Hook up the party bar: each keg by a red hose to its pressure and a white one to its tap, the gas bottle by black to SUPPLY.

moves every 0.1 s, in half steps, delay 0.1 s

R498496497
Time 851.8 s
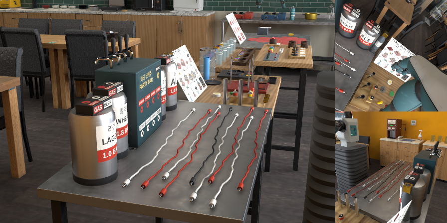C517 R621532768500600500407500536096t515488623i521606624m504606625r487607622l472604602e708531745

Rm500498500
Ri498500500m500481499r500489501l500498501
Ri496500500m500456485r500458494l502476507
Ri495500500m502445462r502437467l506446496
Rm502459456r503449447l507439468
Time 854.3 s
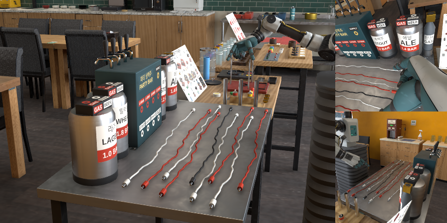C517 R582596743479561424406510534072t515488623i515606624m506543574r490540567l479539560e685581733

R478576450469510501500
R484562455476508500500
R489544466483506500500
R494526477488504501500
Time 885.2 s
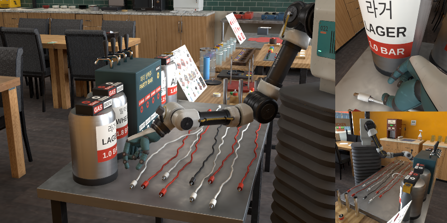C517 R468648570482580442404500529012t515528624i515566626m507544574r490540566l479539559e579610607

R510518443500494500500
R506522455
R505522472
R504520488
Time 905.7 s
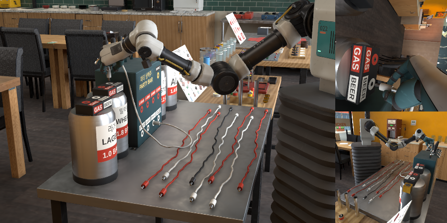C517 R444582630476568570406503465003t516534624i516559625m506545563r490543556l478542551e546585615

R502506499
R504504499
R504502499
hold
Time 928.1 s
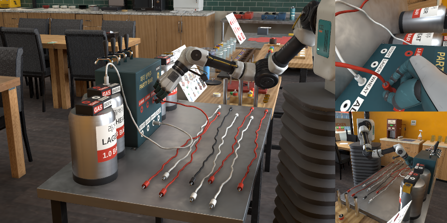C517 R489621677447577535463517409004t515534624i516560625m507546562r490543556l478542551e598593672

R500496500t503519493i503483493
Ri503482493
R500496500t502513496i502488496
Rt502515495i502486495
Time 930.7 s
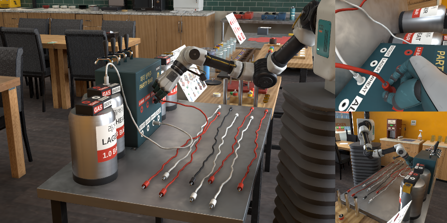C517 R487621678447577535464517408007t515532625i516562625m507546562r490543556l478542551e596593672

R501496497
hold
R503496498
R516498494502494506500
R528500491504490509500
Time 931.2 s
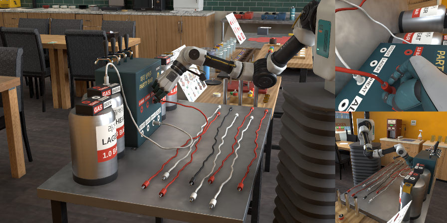C517 R487621677446577535464516408009t515530624i515563625m507546562r490543556l478542551e598593673

R535500491505488511500
R531498489503488512500
R519498492
Rt500499500m500499505r500498503l501498504
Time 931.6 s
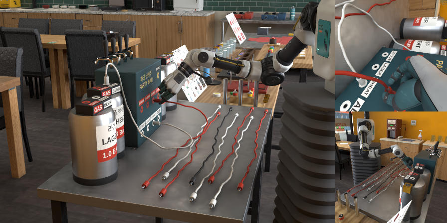C517 R493622676438571532471516406009t515531624i515563625m507546562r490543556l478542551e607591679

R499496498500498500500m500498507l500499503
Rm500499508r500498507l501498506
Rm500500504r500500504l500499503
Rm499501503r500500503
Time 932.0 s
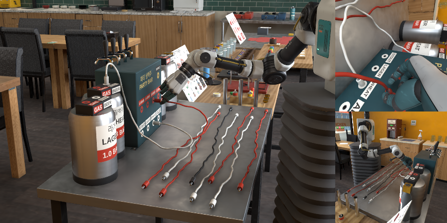C517 R493622676437571531472516405009t515530624i515564625m507544570r490541561l478540555e607591679

R503498501r500500502l500500502
Rt500505500i501495500m500499504r500499504l501500503
R501498502m500499503l501500503
Rt500505500i501494500
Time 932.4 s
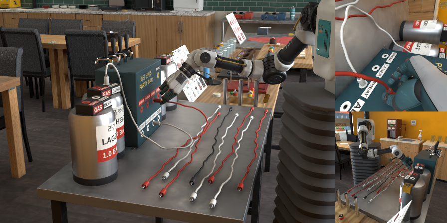C517 R494622676437571531472516405005t515532624i516561626m506544573r490540565l478539559e607591679

Rt499504500i500495500
Rt499504500i500495500
Rt500505500i501494500
Rt501504499i501496499
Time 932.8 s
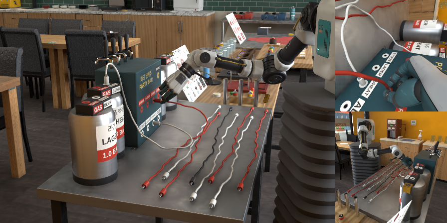C517 R494622676437571531472516406000t515536625i516556626m506543574r490540566l479539560e607591679

Rt501512496i502488496m500500498r500500498l500500498
R501498497t501520493i503480492m500500497r500500497
Rt501523492i503480492m500500497l501500497
Rt501523492m500500497r500500497
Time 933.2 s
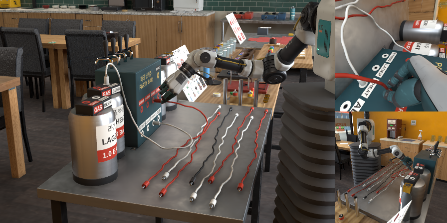C517 R493622676437571531472516405000t516535625i518552626m506543572r490540564l478539558e607591679

R501496497t501524492i501481492m500500497r500500497l501501497
R497494495m500500497r500500497
Rm500500497r500500497l500500498
R498494497i501479491m500500497r500501497l500500498
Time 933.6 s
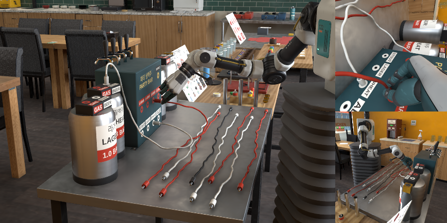C517 R493622676437572531472516406000t516537625i519554627m506543568r490540561l479540555e606591679

R493494500
R488494501m500500497r500501498l500501498
R482494502
R479496505m500501498r500501498
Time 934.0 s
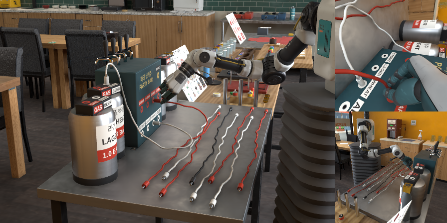C517 R493622676438572531472516405000t516538625i518555627m506543565r490541558l478540552e605591678

R477494506
R476494507m500501499l500501499
Rr499501499
hold
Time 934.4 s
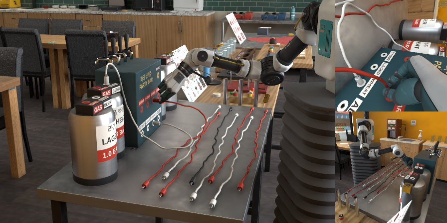C517 R491621676438572531472516405000t518538625i518555627m506545563r490542556l478541551e603592677

hold
hold
R493496500
R503496498t500521492r500501500
Rt499514495i501484494m500500502r500500502l500499501
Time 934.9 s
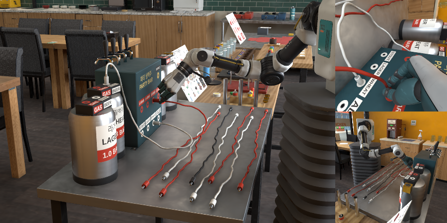C517 R492621676438572531472516405000t517538625i518555627m506545563r490543556l478542551e604591678

Rt498502498i499498498m500499507r500498506l501499503
R501496497t498493499i498508499m500499507r500498505l501497506
Rt498492499i498509498m500500506r500498507l501498507
Rt499492500i498509499m500500506
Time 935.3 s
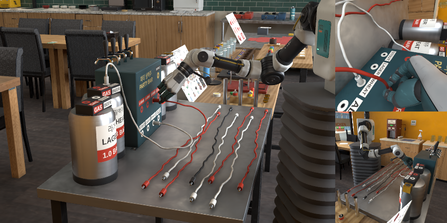C517 R492621676437571531472516405004t515533624i516560625m506544570r490540562l479539557e605591678

Rt500496500i499504500m500499504r500500504
Rt500499500m500500502
R503494498t500499500i500501500
R509478492i500501500
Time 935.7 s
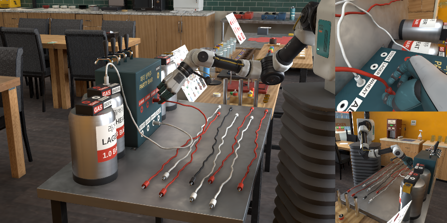C517 R492621676437571531472516405010t515529624i515565625m506544574r490540566l479539559e605591678

R515462487500502500500
R517454486493512497500
R515454483485522496500
R509460482475532495500
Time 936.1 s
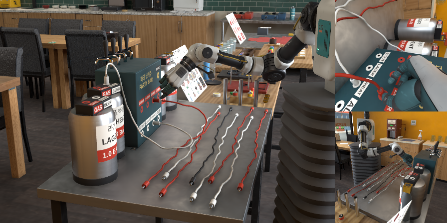C517 R495613674441574532464512407011t515528624i515565625m506544574r490540566l479539559e607588682

R504470481471538496500
R500480478468540495500
R499484474466540496500
R501486473464540497500
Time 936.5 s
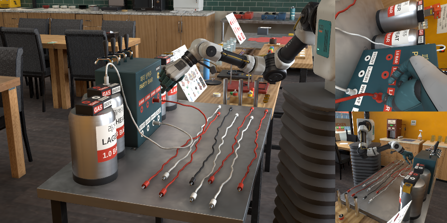C517 R495609669453583529439493421011t515528624i515565625m506544574r490540566l479539559e608590680

R501492473464540497500
R503496472462538497500
R503496472462536497500
R505498475466534499500
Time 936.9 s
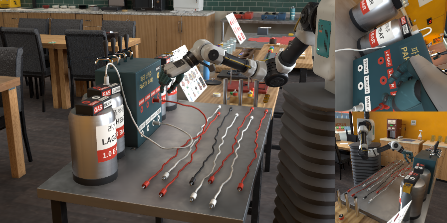C517 R496608663462591517420476446011t515528624i515565625m506544574r490540566l479539559e609594676

R504498478470530498500
R503500483477522498500
R502500489484514498500
hold
